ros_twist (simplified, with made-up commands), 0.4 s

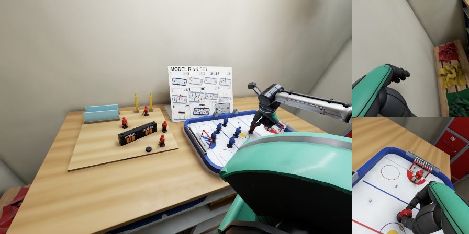R 182 -733 77, 20 -2 -98, -45 -89 -7, 3, tips 15 33 124, 16 58 125, 7 45 63, -10 42 56, -22 42 51. L 314 463 233, 0 0 -100, -100 0 0, 96, tips 15 12 123, 21 -106 124, 4 -106 125, -13 -107 122, -28 -104 102. Base. Head -46 29. Camera 126 -65 439, 54 -63 -56, -71 -70 10

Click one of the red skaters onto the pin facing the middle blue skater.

right_twist: {linear: {x: 0.000, y: -0.001, z: -0.006}, angular: {x: 0.00, y: 0.00, z: 0.00}}
right_gripper: {position: 0.000}
right_thumb: {thumb_x: 0.000, thumb_y: 0.000, thumb_z: 0.000}
right_index: {index_x: 0.000, index_y: 0.000, index_z: 0.000}
right_middle: {middle_x: 0.000, middle_y: 0.000, middle_z: 0.000}
right_ring: {ring_x: 0.000, ring_y: 0.000, ring_z: 0.000}
right_little: {little_x: 0.000, little_y: 0.000, little_z: 0.000}
left_twist: {linear: {x: 0.000, y: 0.000, z: 0.000}, angular: {x: 0.00, y: 0.00, z: 0.00}}
left_gripper: {position: 0.096}
left_thumb: {thumb_x: 0.000, thumb_y: 0.000, thumb_z: 0.000}
left_index: {index_x: 0.000, index_y: 0.000, index_z: 0.000}
left_middle: {middle_x: 0.000, middle_y: 0.000, middle_z: 0.000}
left_ring: {ring_x: 0.000, ring_y: 0.000, ring_z: 0.000}
left_little: {little_x: 0.000, little_y: 0.000, little_z: 0.000}
cmd_vel: {linear: {x: 0.000, y: 0.000}, angular: {z: 0.000}}
head: {pan: 0.00, tilt: 0.00}
